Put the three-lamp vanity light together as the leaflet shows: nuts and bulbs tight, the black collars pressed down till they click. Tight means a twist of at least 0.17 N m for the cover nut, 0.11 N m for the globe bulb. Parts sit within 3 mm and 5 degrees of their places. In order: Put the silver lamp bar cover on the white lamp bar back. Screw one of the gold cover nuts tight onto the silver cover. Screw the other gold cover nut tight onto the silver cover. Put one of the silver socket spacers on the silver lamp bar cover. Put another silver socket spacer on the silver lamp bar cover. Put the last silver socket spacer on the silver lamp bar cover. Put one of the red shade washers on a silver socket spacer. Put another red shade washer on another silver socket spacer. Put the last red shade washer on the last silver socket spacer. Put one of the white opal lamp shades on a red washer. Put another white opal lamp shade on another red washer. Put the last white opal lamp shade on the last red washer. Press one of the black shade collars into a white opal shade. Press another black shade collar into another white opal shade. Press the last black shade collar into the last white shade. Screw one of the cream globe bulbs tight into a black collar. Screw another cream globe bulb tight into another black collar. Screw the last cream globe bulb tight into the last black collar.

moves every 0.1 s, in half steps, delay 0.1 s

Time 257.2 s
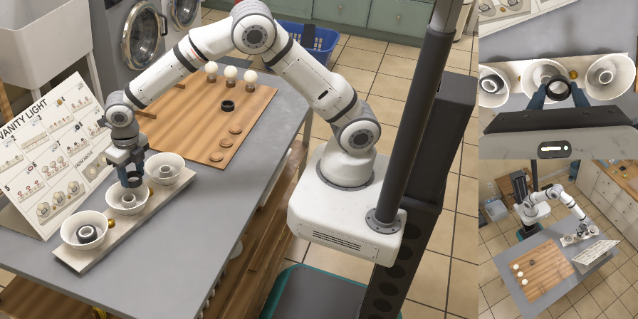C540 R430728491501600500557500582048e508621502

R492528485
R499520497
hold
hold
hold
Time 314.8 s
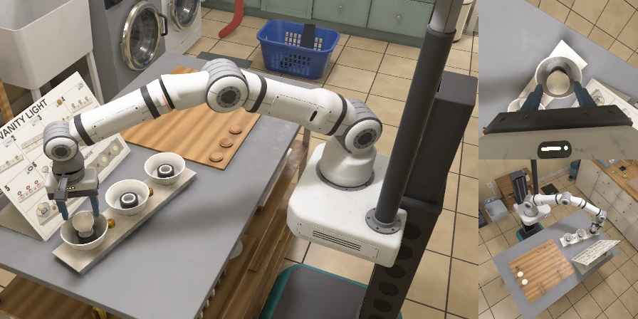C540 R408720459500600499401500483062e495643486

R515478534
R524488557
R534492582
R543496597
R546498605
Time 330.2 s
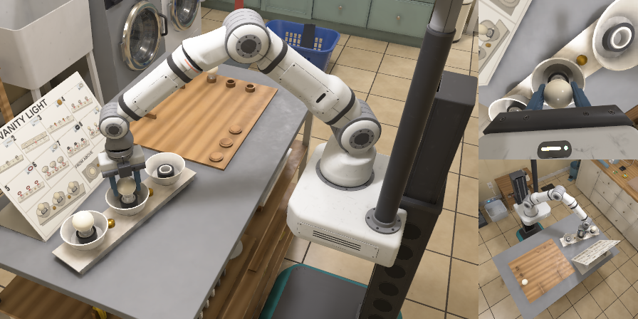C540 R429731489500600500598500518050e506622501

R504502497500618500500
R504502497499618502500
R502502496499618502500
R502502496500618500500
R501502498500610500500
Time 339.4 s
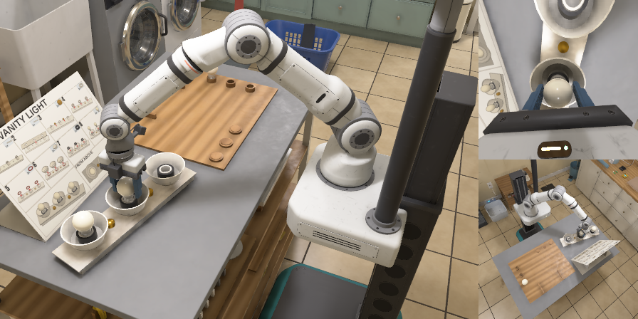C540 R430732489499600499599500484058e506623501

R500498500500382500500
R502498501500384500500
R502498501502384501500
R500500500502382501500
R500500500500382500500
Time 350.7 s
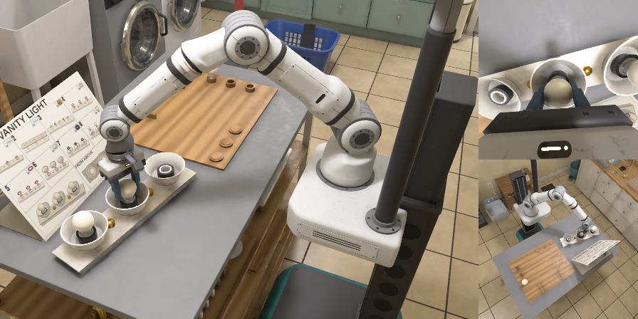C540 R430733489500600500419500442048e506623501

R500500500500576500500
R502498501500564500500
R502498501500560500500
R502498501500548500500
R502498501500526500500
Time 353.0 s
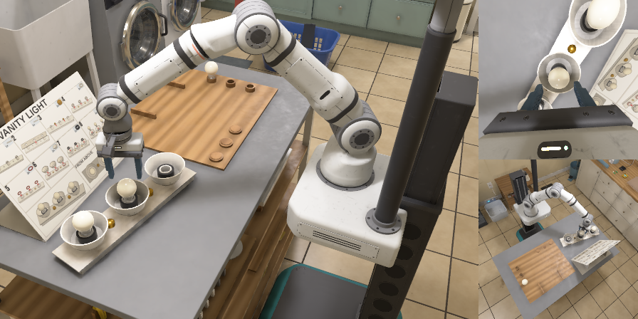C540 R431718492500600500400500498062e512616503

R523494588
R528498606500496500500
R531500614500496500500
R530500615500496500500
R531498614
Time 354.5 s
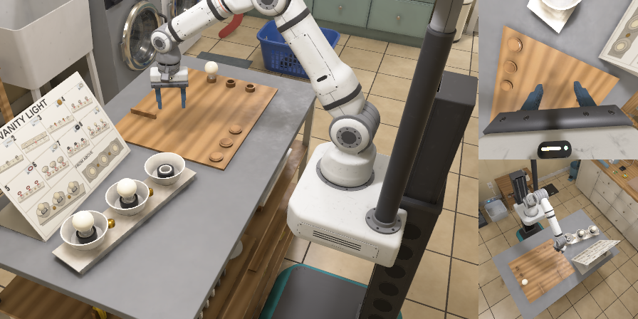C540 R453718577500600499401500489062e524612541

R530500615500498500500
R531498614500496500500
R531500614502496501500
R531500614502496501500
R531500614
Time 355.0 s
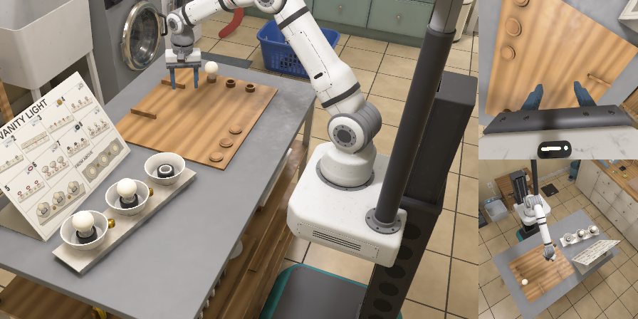C540 R461717609499600499401499485062e526617555

R531500614501496498500
R531500614
R531502614502496501500
R531500614
R534500613500496500500
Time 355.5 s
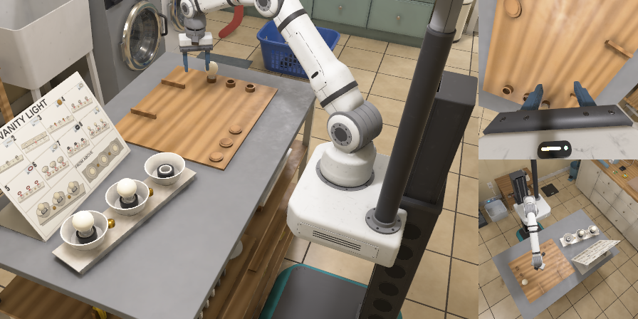C540 R468718635499600500402499483062e528628571

R531502614
R531506614501496498500
R530512611
R528530597502496501500
R523546579
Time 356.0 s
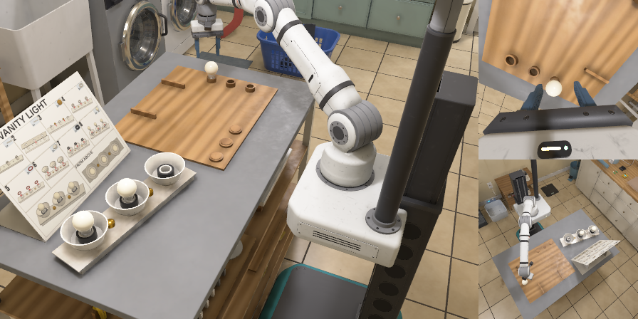C540 R476720663500600499402500479062e529649588

R513550548502498501500
R505542522502498501500
R501524507
hold
hold
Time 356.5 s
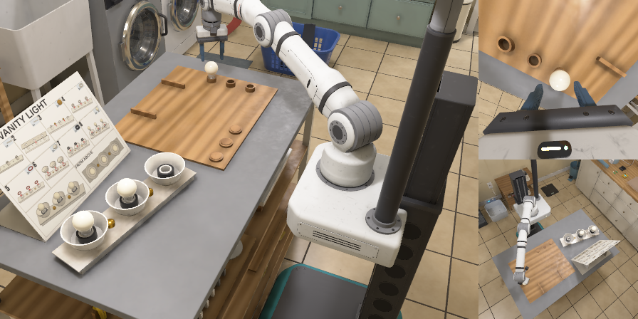C540 R478729670499600500402499478062e529660593

hold
hold
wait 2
R496510498
R495520497
R495532497
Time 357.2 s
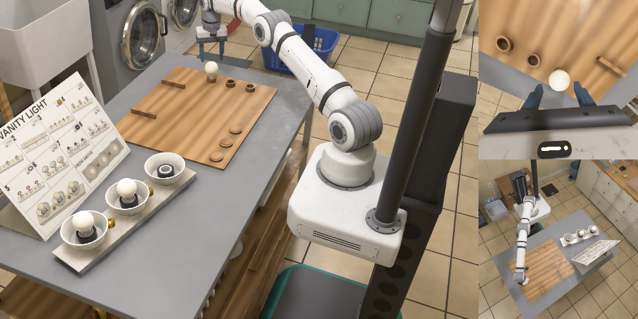C540 R477732670499600500402499478062e528661593

R498538499
R500542500
R502542501
R500540500
R500534500
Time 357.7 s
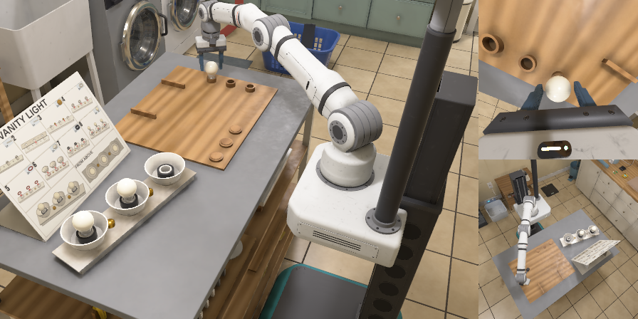C540 R477741670499600500402499478062e528665594

R500520500
hold
hold
R500498500500500500480
hold
hold
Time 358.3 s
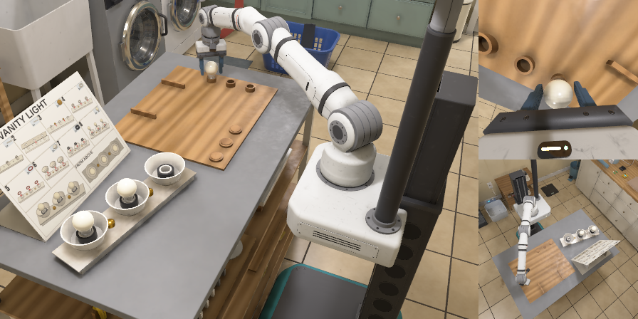C540 R477744670499600500402499478059e527666594

hold
hold
hold
R501500498500500500491
hold
hold
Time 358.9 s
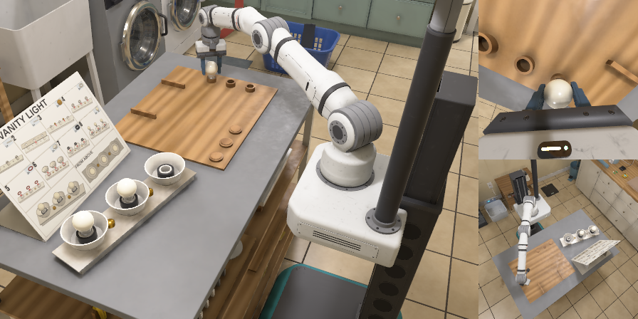C540 R477744670499600500402499478050e527666594

hold
R500484500
R500464500
R502436501500496500500
R500418500500492500500
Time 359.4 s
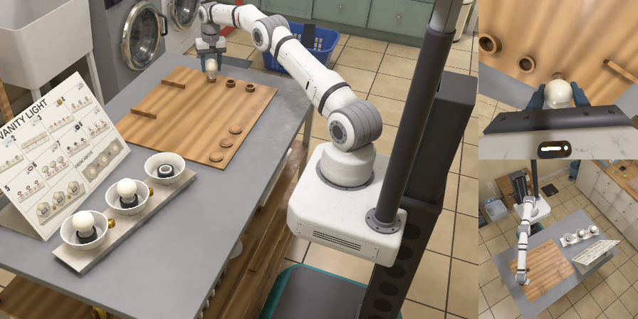C540 R477735670499600500403499476050e528663593

R496414494500488500500
R490424480500486500500
R475442453498482499500
R460458429500480500500
R447476409500480500500
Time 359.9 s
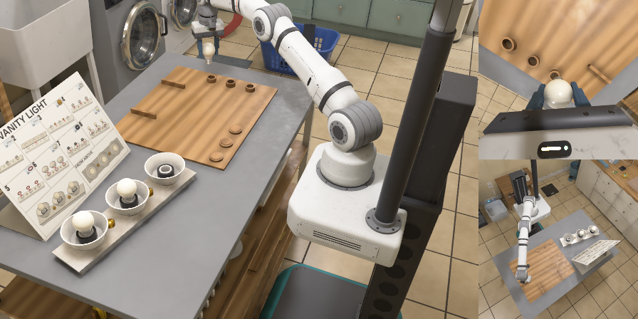C540 R472720661499600500407499464050e527650587

R445488400500482500500
R445496400498482499500
R445498400500482500500
R445498400500482500500
R444498399500482500500
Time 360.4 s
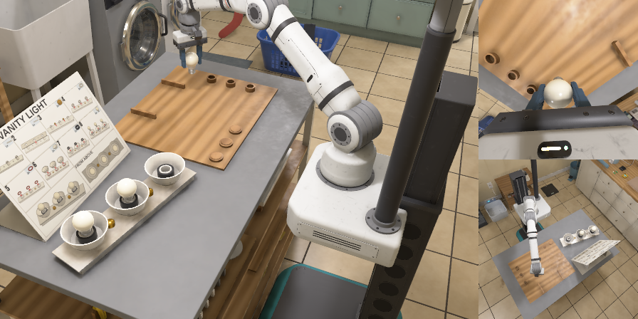C540 R457719633500600501415500448050e521635572

R445498400498482499500
R446500398498482499500
R451498396499480502500
R457498394499480502500
R464498393500482500500
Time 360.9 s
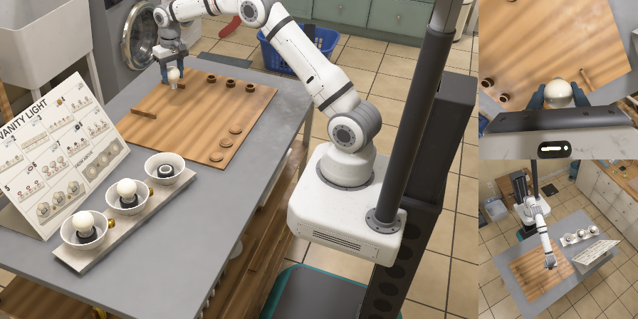C540 R444719607499600500425500434050e516628559

R469500391500482500500
R475498387498480499500
R483498386498480499500
R491498386500480500500
R499498385499480502500
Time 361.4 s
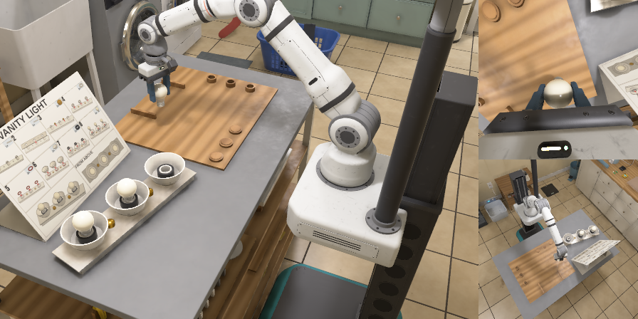C540 R440719578500600500437500422050e515621544

R508498384497482501500
R514498385498482499500
R519498388500482500500
R524498387500482500500
R527498389498482499500
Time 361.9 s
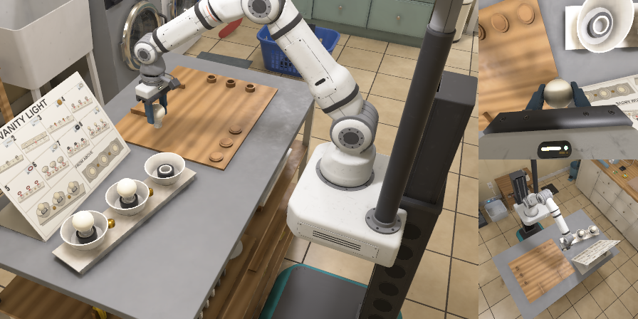C540 R444719549499600500450500413050e519612530

R527500389498482499500
R527502389498480499500
R526506393500480500500
R522512411500484500500
R516520432498486499500
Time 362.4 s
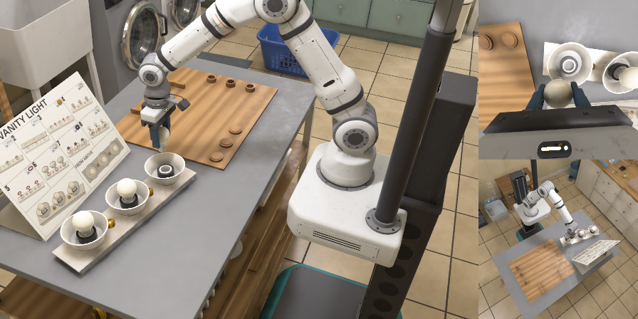C540 R450721523500600500465500406050e524607518

R509526462
R503528484500496500500
R502520496
hold
hold
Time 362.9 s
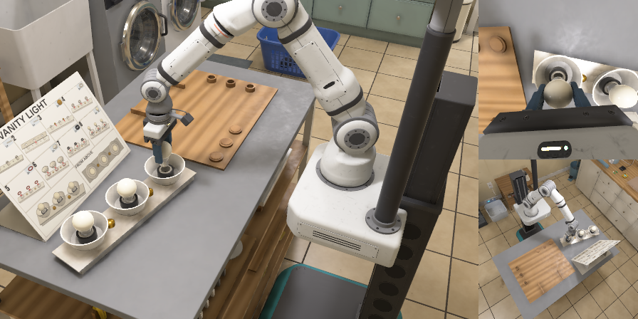C540 R451725520500600500468500405050e522608516

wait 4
R500502500
R500506500
R503510499
R503512499
R501512498
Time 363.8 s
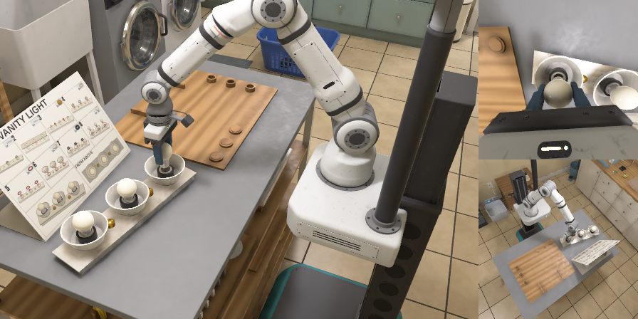C540 R451727520500600500468500405050e522608516

R500510500
R500510500
R500510500
R500512500
R500512500
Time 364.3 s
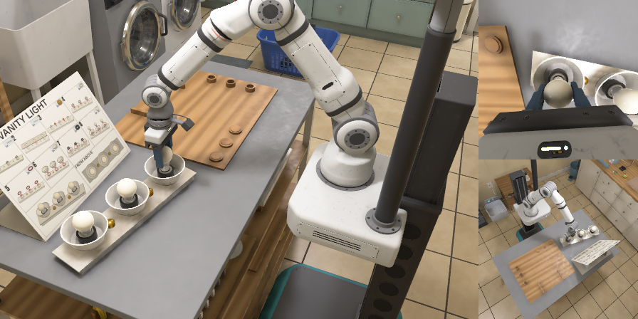C540 R451730520500600500468500405050e520609516

R502510501
hold
R500500500
hold
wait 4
R500500500500546500500
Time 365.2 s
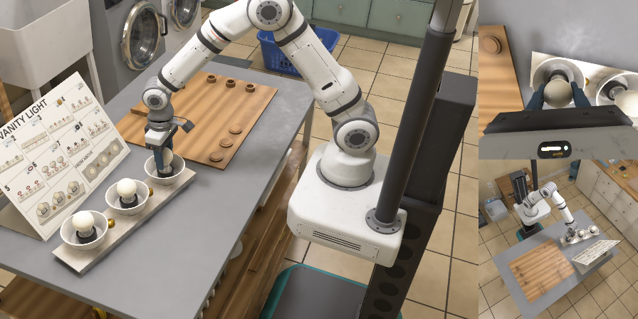C540 R451731520500600500468500405050e520610516

R500500500500590500500
R500500500500614500500
R500500500500616500500
R500500500500618500500
R502500501500612500500
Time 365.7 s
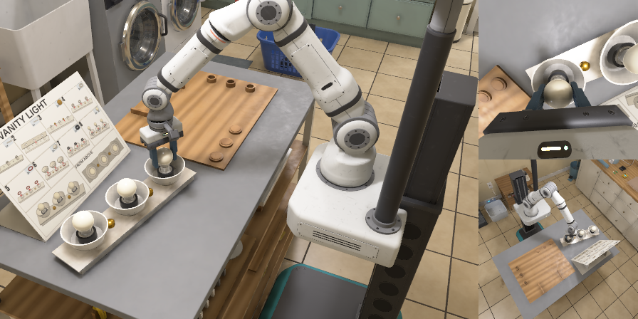C540 R451731519500600500409500459050e519610516

R502500501500586500500
R502500501500558500500
R502500501500542500500
R502500501500538500500
R502500501500538500500
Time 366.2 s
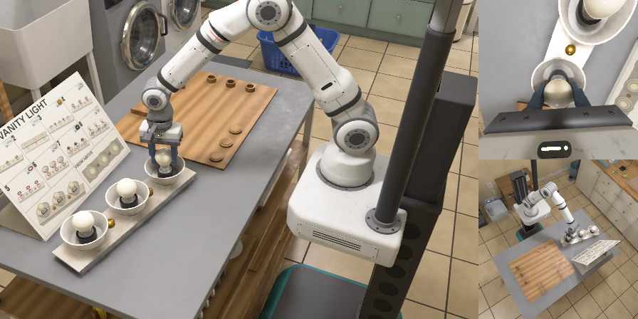C540 R451731519500600500402500520050e519610516

R502500501500544500500
R502500501500570500500
R504500502500598500500
R504500502500612500500
R504500502500616500500
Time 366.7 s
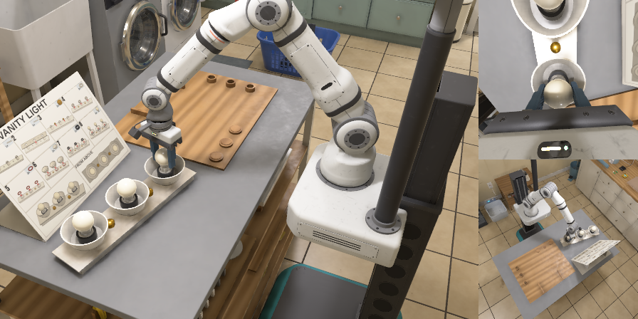C540 R451731519500600499431500573050e519610516

R504500502500616500500
R504500500500616500500
R504500500500618500500
R504500500500618500500
R504500500500616500500
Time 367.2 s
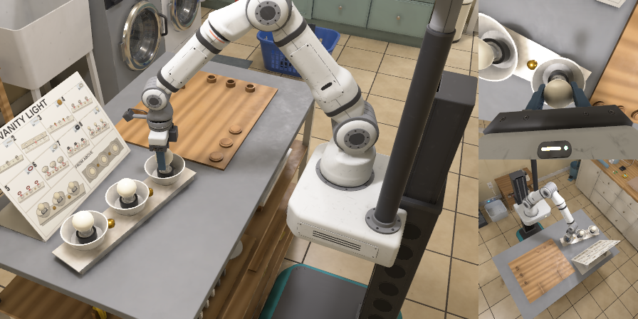C540 R451731520500600499527501596050e519610516

R505500498500616500500
R504500497500618500500
R504500497500618500500
R504500497500616500500
R504500497500616500500
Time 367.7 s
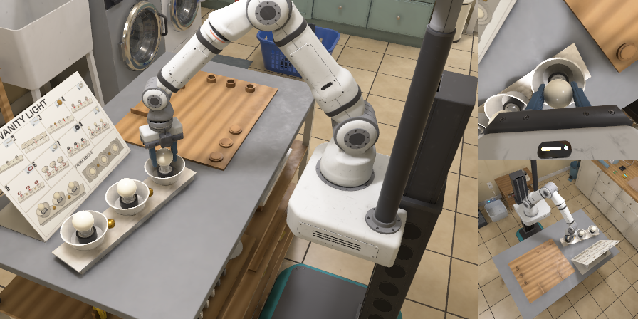C540 R451731520499600500596501526050e519610516

R502500496500616500500
R502500496500616500500
R502500496500616500500
R502500496500618500500
R501498498500618500500
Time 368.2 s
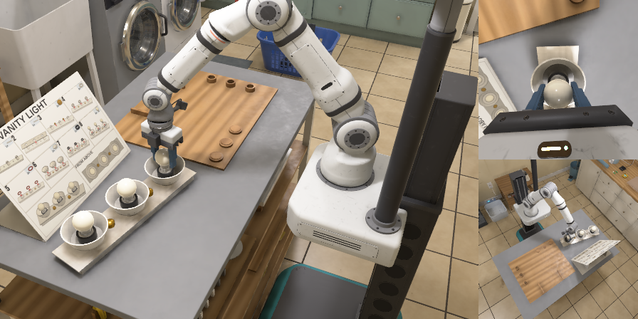C540 R451732520500600500573500431050e519610516

R501498498500610500500
R499498497500570500500
R499498497500528500510
R499498497500506500508
hold
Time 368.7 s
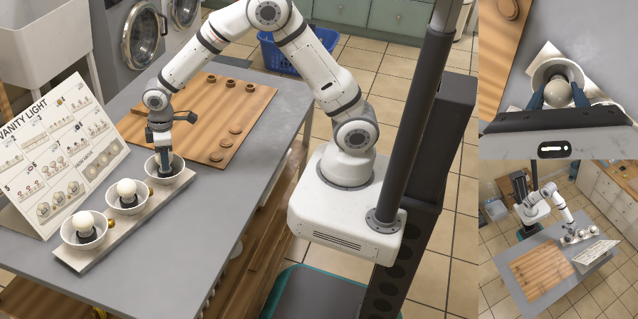C540 R451732520500600500518500402056e519610516

R502500501
R501500503500490500500
R500500500500452500500
R500500500500412500500
R500500500500388500500
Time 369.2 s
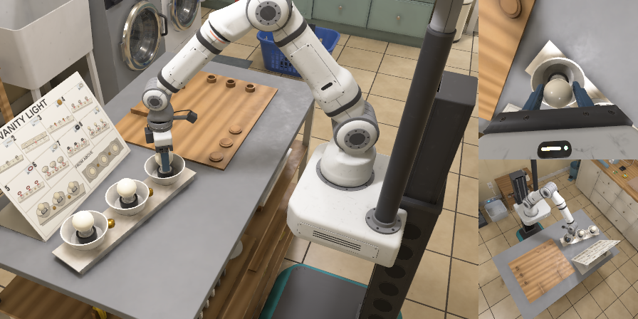C540 R451732520500600500547500412058e519610516

R500500500500384500500
R500498500500382500500
R500500500500382500500
R502500501500382500500
R502500501500384500500
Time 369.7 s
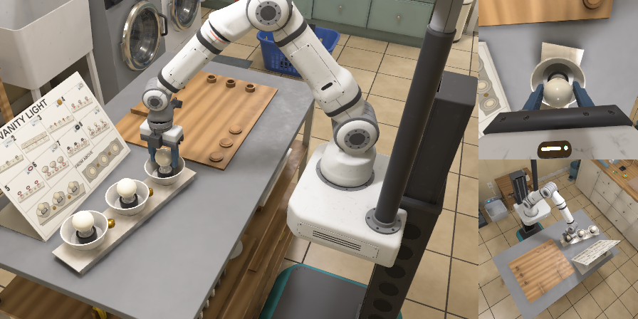C540 R451732520499600500600501495058e519610516

R500498500500384500500
R500500500501384498500
R500500500501382498500
R501500498500382500500
R500498500500382500500
